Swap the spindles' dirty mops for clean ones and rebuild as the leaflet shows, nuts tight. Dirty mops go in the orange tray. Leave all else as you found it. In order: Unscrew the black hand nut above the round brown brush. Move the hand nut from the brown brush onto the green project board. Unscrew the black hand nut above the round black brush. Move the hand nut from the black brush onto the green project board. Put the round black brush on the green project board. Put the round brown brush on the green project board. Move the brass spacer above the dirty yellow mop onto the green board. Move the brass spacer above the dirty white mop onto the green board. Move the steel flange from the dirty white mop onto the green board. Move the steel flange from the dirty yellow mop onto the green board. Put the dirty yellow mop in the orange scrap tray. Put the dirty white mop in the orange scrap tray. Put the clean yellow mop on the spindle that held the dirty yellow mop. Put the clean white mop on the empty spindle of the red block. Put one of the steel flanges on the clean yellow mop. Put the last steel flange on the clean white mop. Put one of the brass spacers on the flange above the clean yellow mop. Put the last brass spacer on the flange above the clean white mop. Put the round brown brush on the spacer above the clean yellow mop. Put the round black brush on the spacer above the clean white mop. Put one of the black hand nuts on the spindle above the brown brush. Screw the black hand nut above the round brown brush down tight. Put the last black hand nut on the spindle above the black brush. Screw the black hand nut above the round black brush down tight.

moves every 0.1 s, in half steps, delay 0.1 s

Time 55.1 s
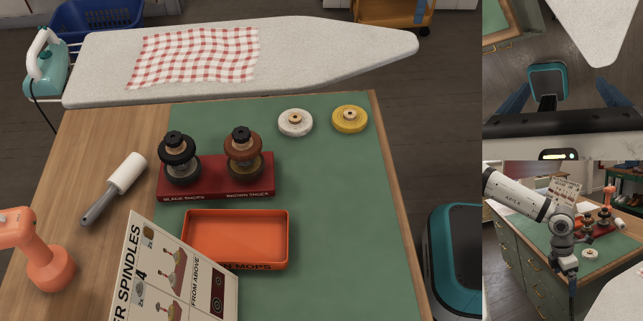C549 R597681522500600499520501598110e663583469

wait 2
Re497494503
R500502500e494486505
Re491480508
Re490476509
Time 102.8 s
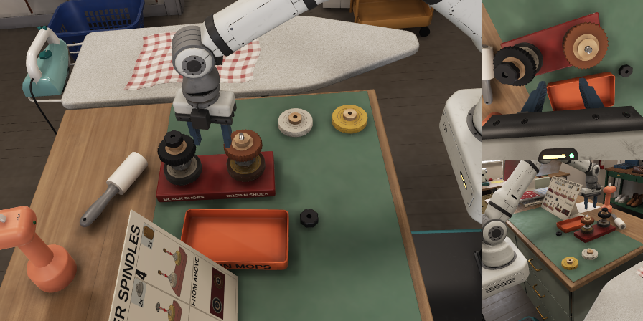C549 R464677416500600500595500470054e553588423

R401496549499592501500
R421502538500572503500
R448504526501548501500
R475502511501526501500
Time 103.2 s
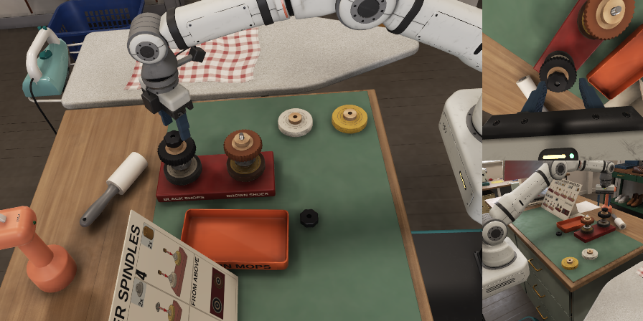C549 R445676425500600500563500422054e539606427

hold
hold
R501498499
R499502499500502500500
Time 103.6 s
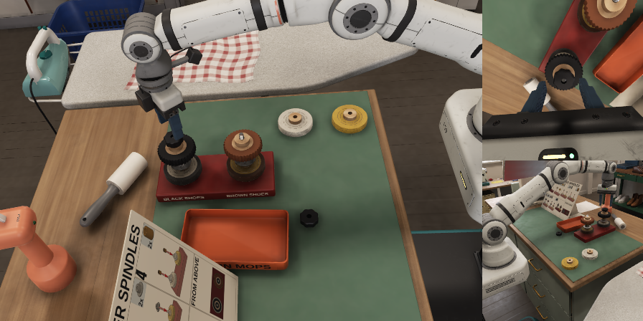C549 R443676426500600500557500418054e536611428

R497516497500526500500
R499534493500546500500
R500542494500536500500
R500538497
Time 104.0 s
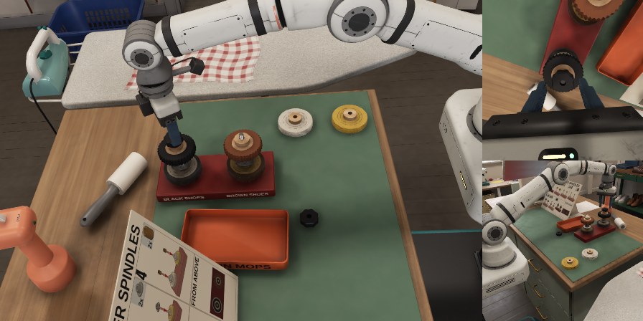C549 R443681425500600500539500408054e535612427

R500522500
R501508501
hold
hold
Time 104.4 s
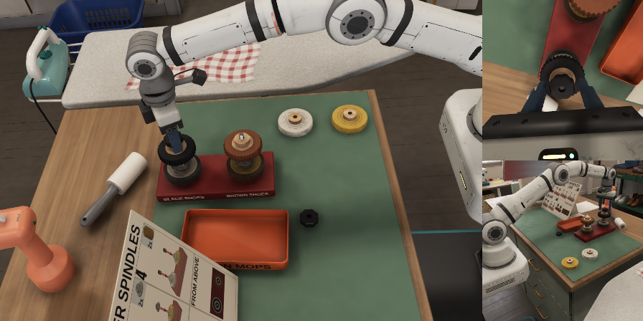C549 R443685425500600500537500407054e535613427

R500498500500500500460
R500500500500500500460
R500500500500500500460
R500500500500500500460
R500498500500500500461
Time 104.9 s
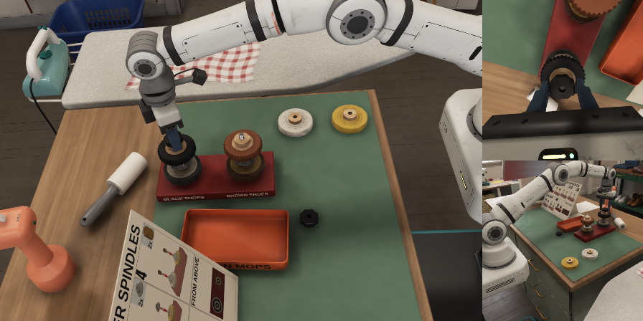C549 R443685425500600500537500407039e535614427

hold
R501498499500492500500
R501498499500452500500
R501498499500408500500
